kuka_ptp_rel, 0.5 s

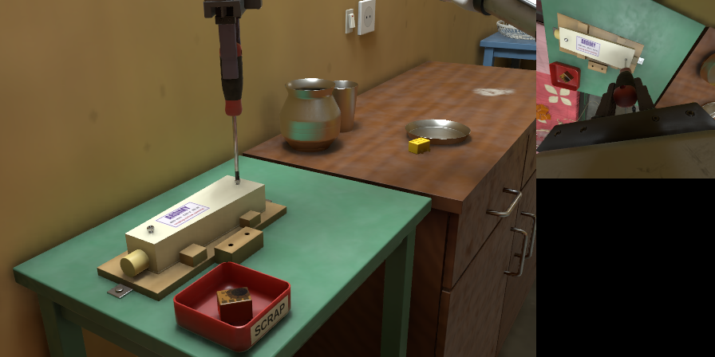R joints 29 107 -75 86 -73 106 -149, 745 149 1014, -1 -1 -100, 52 -85 0, 31. Torso joints 535. Base. Camera 243 770 1179, 54 -75 -39, -82 -57 -3

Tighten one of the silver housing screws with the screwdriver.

PTP_REL {A1 0.42, A2 3.31, A3 -4.15, A4 -0.22, A5 3.34, A6 -3.95, A7 46.58}
GRIP(21.4)
